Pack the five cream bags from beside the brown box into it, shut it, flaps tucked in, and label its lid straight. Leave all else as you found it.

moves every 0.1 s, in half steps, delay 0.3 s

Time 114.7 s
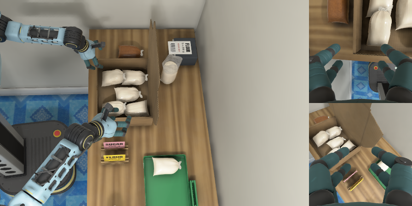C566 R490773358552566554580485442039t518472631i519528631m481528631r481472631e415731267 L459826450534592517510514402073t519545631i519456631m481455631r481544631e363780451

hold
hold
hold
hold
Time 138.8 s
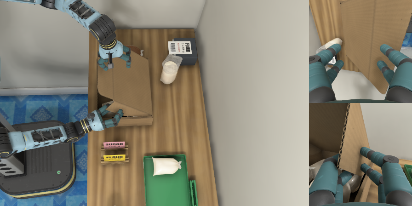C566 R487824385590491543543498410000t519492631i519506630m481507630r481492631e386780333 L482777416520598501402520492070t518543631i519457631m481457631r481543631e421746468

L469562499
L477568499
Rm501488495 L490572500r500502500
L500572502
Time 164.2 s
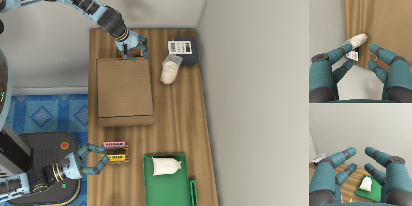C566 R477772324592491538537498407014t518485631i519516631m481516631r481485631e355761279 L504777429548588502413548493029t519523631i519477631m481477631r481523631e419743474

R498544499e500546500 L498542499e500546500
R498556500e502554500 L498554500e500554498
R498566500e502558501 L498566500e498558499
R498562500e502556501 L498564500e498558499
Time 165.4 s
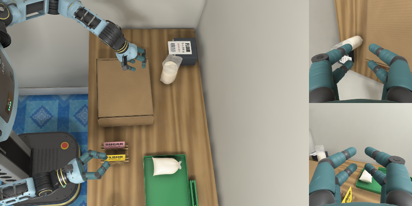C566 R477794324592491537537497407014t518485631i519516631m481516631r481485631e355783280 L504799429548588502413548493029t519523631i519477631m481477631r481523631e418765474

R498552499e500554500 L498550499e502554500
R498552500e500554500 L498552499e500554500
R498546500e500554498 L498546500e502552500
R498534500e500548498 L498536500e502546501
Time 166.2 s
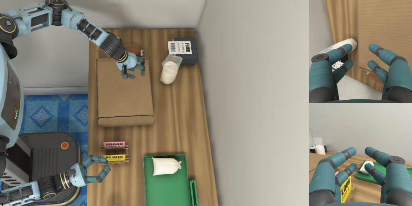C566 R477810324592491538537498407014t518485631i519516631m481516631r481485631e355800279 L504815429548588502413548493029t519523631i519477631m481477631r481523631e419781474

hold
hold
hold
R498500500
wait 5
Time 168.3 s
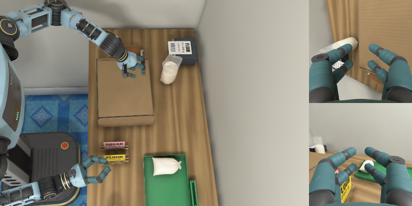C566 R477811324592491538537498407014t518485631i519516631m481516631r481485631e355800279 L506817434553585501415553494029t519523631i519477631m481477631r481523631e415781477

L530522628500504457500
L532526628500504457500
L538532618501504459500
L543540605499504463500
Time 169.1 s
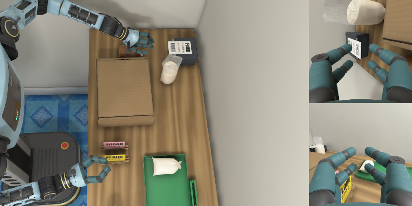C566 R477811325592491538537497407014t518485631i519516631m481516631r481485631e355800279 L519827472584555497445583496029t519523631i519477631m481477631r481523631e399779485

L556556522501500485500
L545542518
L528522514503500493500
hold
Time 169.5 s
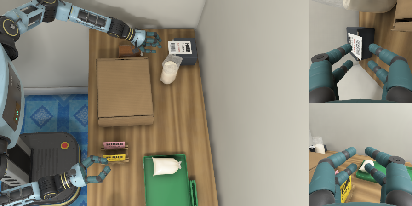C566 R477811325592492537537498407014t518485631i519516631m481516631r481485631e355800279 L529837478589546496454589496029t519523631i519477631m481477631r481523631e409783479

hold
L500498500
hold
hold
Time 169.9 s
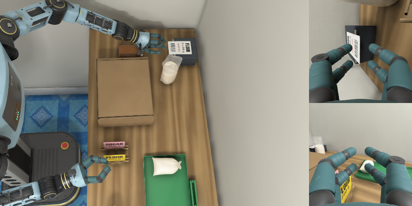C566 R477811325592491537537498407014t518485631i519516631m481516631r481485631e355800279 L533840480590543496457590497029t519523631i519477631m481477631r481523631e416780477

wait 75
L510504498t500494500i500505500m500505500r500495500
L522510499
L535512500m500505500r500495500
L538514503500498500500t500497499i500503499m500504499r500496499
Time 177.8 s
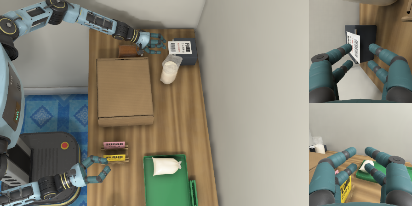C566 R477811325592491538537497407014t518485631i519516631m481516631r481485631e355800279 L533840480590544496456590497029t519523631i519477631m481477631r481523631e417780477

L536514504t499500500i500502500m500502500r500499500
L534508504
L523500503t500501500
hold
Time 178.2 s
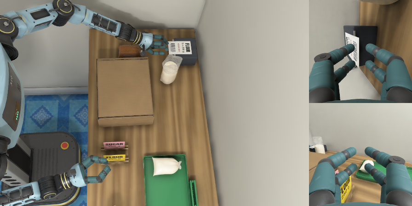C566 R477811325592492537537498407014t518485631i519516631m481516631r481485631e355800279 L539843480590544496456590497018t519516631i519482631m481483631r481517631e427778470

L504496499
Lt500495500i500504500m500505500r500495500
hold
Lt500495500i500504500m500505500r500495500
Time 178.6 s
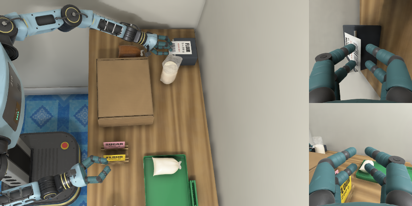C566 R477811324592491537537498407014t518485631i519516631m481516631r481485631e355800279 L542844480590543497456590497018t519517631i519483631m481483631r481518631e431778465

Lt500495500i500504500m500505500r500495500
Lt500495500i500504500m500505500r500495500
Lt500495500i500504500m500505500r500495500
Lt500495500i500504500m500501500r500495500
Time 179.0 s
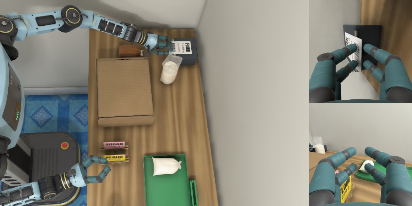C566 R477811325592491537537498407014t518485631i519516631m481516631r481485631e355800279 L543844481590544497456590497009t519512631i519487631m481488631r481513631e432778465

Lt500496500i500504500r500495500
Lt500498499i500503499m500505498r500497499
Lt500495497i500509496m500513495r500492496
Lt500491495i500515492m500519491r500487493
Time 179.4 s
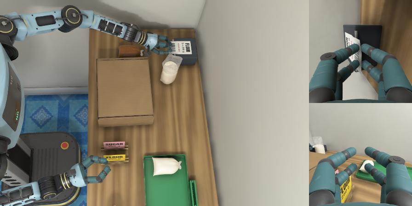C566 R477811324592491538537498407014t518485631i519516631m481516631r481485631e355800279 L543844480590544497456590497000t519507632i519491631m481490632r481507631e432778465

Lt500490495i500515492m500519491r500486492
Lt500491495m500518491
hold
hold
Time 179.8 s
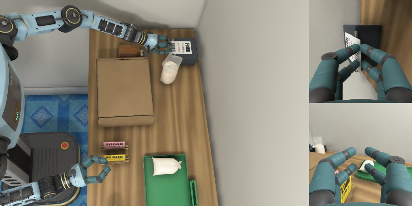C566 R477811324592491538537498407014t518485631i519516631m481516631r481485631e355800279 L543844480590543497457590497000t519506631i519492630m481492631r481506631e432778465

Lm500517492
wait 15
Lr500488494
hold
hold
hold
hold
hold
hold
hold
hold
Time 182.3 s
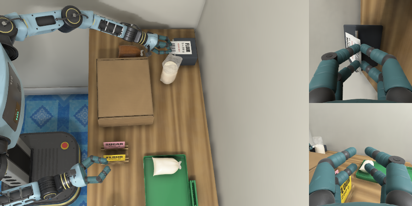C566 R477811324592491537537498407014t518485631i519516631m481516631r481485631e355800279 L543844480590543497457590497000t519506630i519493630m481492631r481505630e432778465

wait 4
L493486497500500498500
L491470498499500496500
L485454497
L477440497
L466420496499502502500
L453406491499502506500
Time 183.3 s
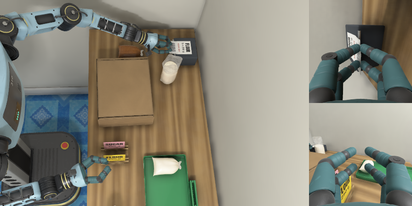C566 R477811325592492538537498407014t518485631i519516631m481516631r481485631e355800279 L543841480591542497458591496000t519504630i519493630m481493631r481505630e429777469

L432406483498500511500
L409412480500496508500
L390430477501490506500
L378448471503488503500
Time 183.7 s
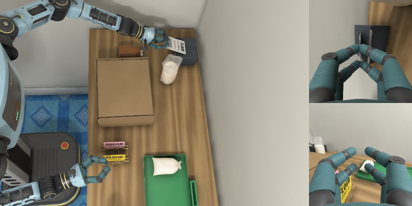C566 R477811325592491538538497407014t518485631i519516631m481516631r481485631e355800279 L535828479589546497454589495000t519504629i519493630m481493631r481505630e415775480

L376464464500486502500
L377474457500486502500e411448533
L386480445499490502500
L396484432499492502500
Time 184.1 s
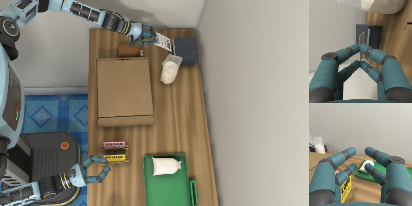C566 R477811325592491538538497407014t518485631i519516631m481516631r481485631e355800279 L516819475587549503451587493000t519504629i519493630m481493631r481505630e396773488

L412490422t500493497m500516491
L429496416499500502500
L444500412499504502500
L456504408499506502500
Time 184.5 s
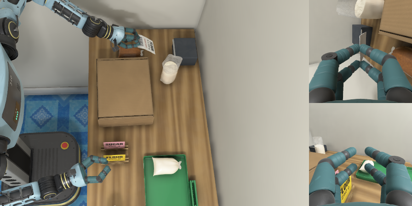C566 R477811325592491538537497407014t518485631i519516631m481516631r481485631e355800279 L499816466586550507451587490000t519504629i519493630m481493631r481505630e386764492

L463504406499506502500
L467506403499508502500
L469504405499508502500
L471504402499508502500
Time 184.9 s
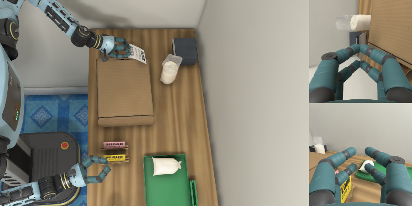C566 R477811325592491537537497407014t518485631i519516631m481516631r481485631e355800279 L491816451586551505450586491000t519505630i519493630m481494631r481505630e385766492

L471502404499508502500
L472504406500508502500
L477502421500508500500e519552475
L481502439e516538480
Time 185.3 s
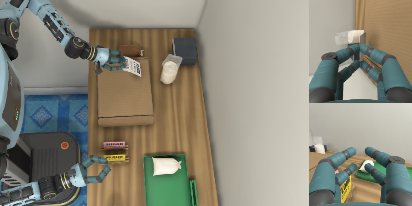C566 R477811324592491537537497407014t518485631i519516631m481516631r481485631e355800279 L486817435585552501448585493000t519505630i519493630m481494631r481505630e387775489

L489500462
hold
hold
hold
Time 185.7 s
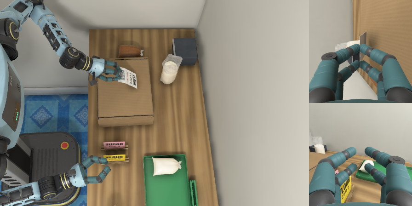C566 R477811324592491537537498407014t518485631i519516631m481516631r481485631e355800279 L483817424585552498448585495000t519505630i519493630m481494631r481505630e390783485

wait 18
Lt500494498i500514493m500517491r500489495
hold
hold
hold
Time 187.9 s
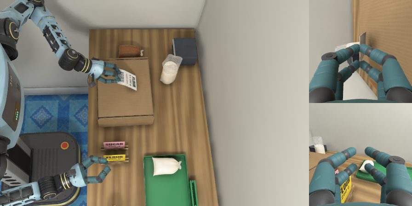C566 R477811324592491538537498407014t518485631i519516631m481516631r481485631e355800279 L483818423585552498448585495000t519505630i519493630m481494631r481505630e390783485

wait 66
Li500515492m500517490r500490495
hold
hold
hold
hold
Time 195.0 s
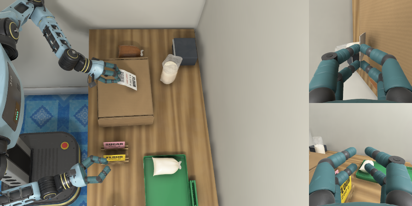C566 R477811324592491538537498407014t518485631i519516631m481516631r481485631e355800279 L483818423585552498448585495000t519505630i519493630m481494631r481505630e390783485

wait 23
Lm500516491
hold
hold
hold
hold
hold
hold
hold
L498514500500500502500
L498530500
L498544500499500506500
L496548501500500508500
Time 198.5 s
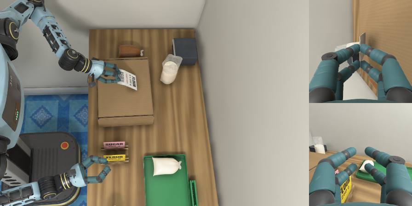C566 R477811324592491537537498407014t518485631i519516631m481516631r481485631e355800279 L483818423585552498448585495000t519505630i519493630m481494630r481505630e390783485

L494544501498500511500
L492538500497500515500
L489534498498500519500
L489532498497500523500
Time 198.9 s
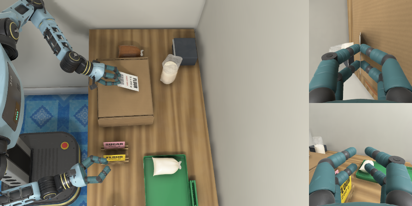C566 R477811324592491537537498407014t518485631i519516631m481516631r481485631e355800279 L483826423583556498444583495000t519505630i519493630m481494630r481505630e390786484

L492526500498500527500
L496520499497500531500
L498512499497500530500
L498508499497500523500
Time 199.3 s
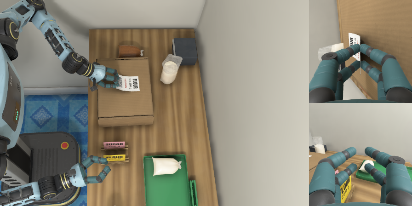C566 R477811324592491537537498407014t518485631i519516631m481516631r481485631e355800279 L481831423576565497435575493000t519505630i519493630m481494630r481505630e391786483

L496504499
L498500500499500506500
L500494500
L502488501t500492496m500515492
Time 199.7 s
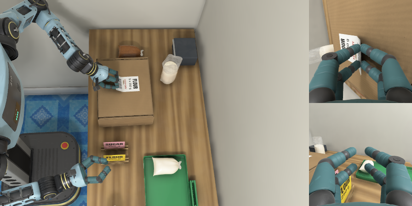C566 R477811324592491537537498407014t518485631i519516631m481516631r481485631e355800279 L481833423566575496425566492000t519505631i519494630m481494630r481506630e394786482

L504484501
L504484501t500494497i500511494m500512494r500492496
L502488500t500498499i500504498m500504498r500497499
Lt500502500i500499500m500499500r500501500
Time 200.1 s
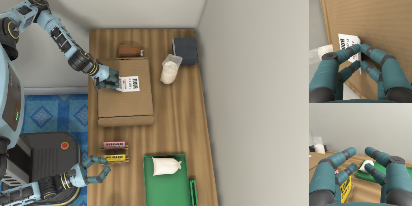C566 R477811324592491537537498407014t518485631i519516631m481516631r481485631e355800279 L481832423565576496424565492000t519505630i519493630m481494630r481506630e395786482

Lt500504500i500497500m500496500r500503500
Lt500506500i500495500m500495500r500505500
Lt500519500i500483500m500483500r500519500
Lt500525500i500482501m500481501r500526500
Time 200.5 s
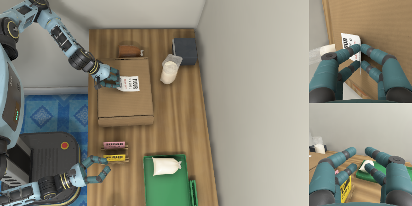C566 R477811324592491538537498407014t518485631i519516631m481516631r481485631e355800279 L482831423565576496424565492000t519507630i519492630m481492631r481507630e395786482

Lt500524499i500485501r500526499
Lt500517499r500520499
Lr500513499
Lt500498500i500506499m500507498r500498500
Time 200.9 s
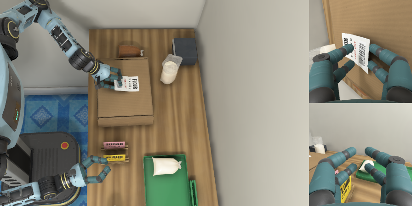C566 R477811324592492537537498407014t518485631i519516631m481516631r481485631e355800279 L482831423565576496424565492039t519531630i519476631m481476631r481528630e395786482

Lt500488500i500513497m500514496r500486499
Lt500483499i500518495m500519494r500478497
Lt500487499
L500500500500500500500i500507499m500507499r500489499
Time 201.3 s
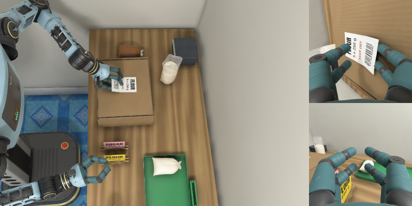C566 R477811324592491537537498407014t518485631i519516631m481516631r481485631e355800279 L482831423565576496424565492040t519534630i519478630m481478630r481531630e395786482

Lt500499501i500500502m500500502r500497501
Lt500507502i500482504m500481505r500512503
Lt500507502r500517503
Lr500518503
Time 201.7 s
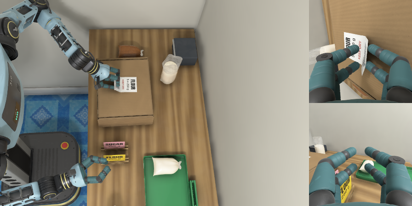C566 R477811324592491537537498407014t518485631i519516631m481516631r481485631e355800279 L482831423565576496424565492015t519521629i519490628m481491627r481515628e395786483

Lr500513502
Lr500508501
hold
Lr500504500
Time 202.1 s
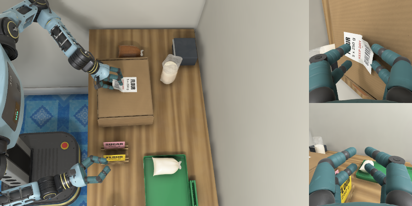C566 R477811324592491538537497407014t518485631i519516631m481516631r481485631e355800279 L482831424565576496424565492038t519528631i519473631m481473631r481531631e395786483

Lr500503500
Lr500502500
hold
Lr500501500
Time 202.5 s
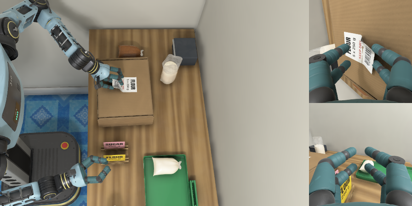C566 R477811324592491538537498407014t518485631i519516631m481516631r481485631e355800279 L482831424565576496424565493039t519528631i519472631m481472631r481531631e395786483

hold
Lr500500501
L500498498
Lr500499500
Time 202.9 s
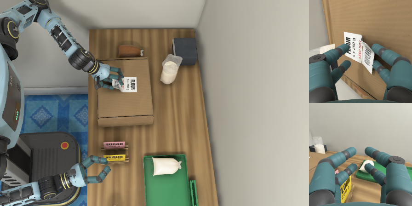C566 R477811324592491538537498407014t518485631i519516631m481516631r481485631e355800279 L482831424565576496424565492039t519528631i519472631m481472631r481531631e395786483

Lr500499500
Lr500498500
hold
hold
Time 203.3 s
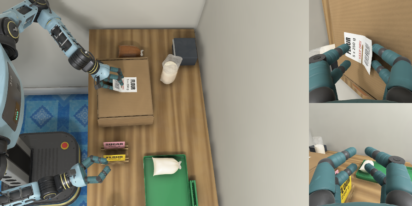C566 R477811324592491537537498407014t518485631i519516631m481516631r481485631e355800279 L482831423565576496424564492039t519528631i519472631m481472631r481530632e395786482

Lr500499499
hold
hold
hold
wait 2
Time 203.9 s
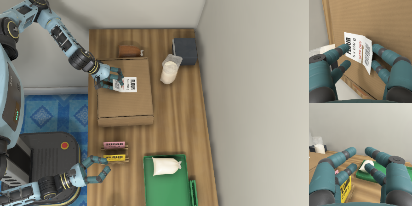C566 R477811324592491538537498407014t518485631i519516631m481516631r481485631e355800279 L482831423565576496424565492039t519528631i519472631m481472631r481528631e395786482

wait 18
L494500499
L489500498
L487500497
L487498497
L487498499
L485498499
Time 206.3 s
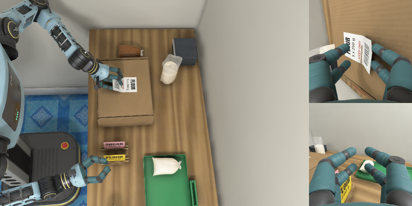C566 R477811324592491538537498407014t518485631i519516631m481516631r481485631e355800279 L481831423565576496424565492039t519528631i519472631m481472631r481528631e395785483

L483496498
L481492498
L485486497
L489480498
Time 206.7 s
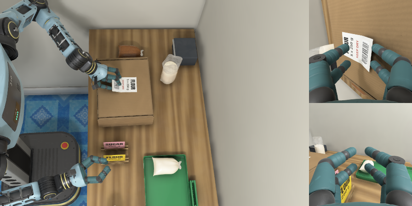C566 R477811324592491538537498407014t518485631i519516631m481516631r481485631e355800279 L479831423565576496424565492039t519528631i519472631m481472631r481528631e394785483

L496482499
hold
hold
hold
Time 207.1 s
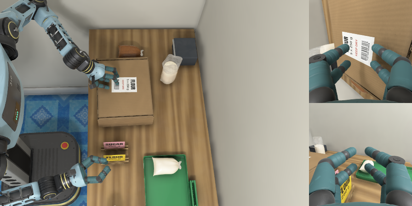C566 R477811324592491538537498407014t518485631i519516631m481516631r481485631e355800279 L477828423565576496424565492039t519528631i519472631m481472631r481528631e393783484

L498498499
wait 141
L511502504504496501500
L522506507511492502500
L529510510513490501500
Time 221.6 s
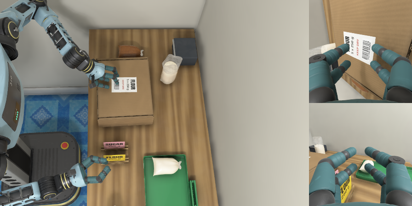C566 R477811324592491538537498407014t518485631i519516631m481516631r481485631e355800279 L477828423565576496424565492039t519528631i519472631m481472631r481528631e393783484

L527514508513490501500
L516520507
L509524502
L506524501502498500500
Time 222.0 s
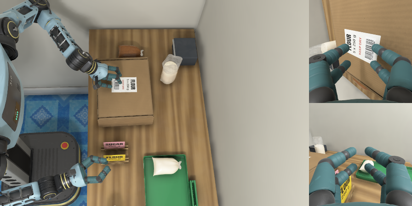C566 R477811324592491537537498407014t518485631i519516631m481516631r481485631e355800279 L481829424564577504424564492039t519528631i519472631m481472631r481528631e397787481

L510520500
L528514504e519506492
L547508505t500501500r500500501
L561504506r500501501
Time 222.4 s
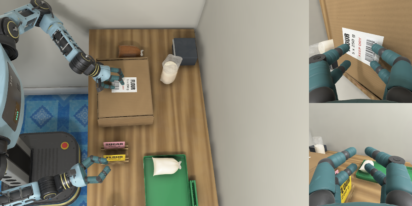C566 R477811324592491537537498407014t518485631i519516631m481516631r481485631e355800279 L483833425564577506424564492039t519527631i519472631m481472631r481528631e398790479

L569502506
L572502508t500503501r500503501
L572502508t500504501r500504501
L570502508
